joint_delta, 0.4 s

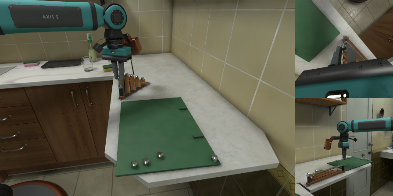R joints -2 -1 94 0 87 -34, 644 23 1026, 0 0 -100, -59 81 0, 16. Camera 424 -580 1270, 44 75 -49, 85 -52 -3

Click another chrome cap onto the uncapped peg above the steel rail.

R488505495504498512484
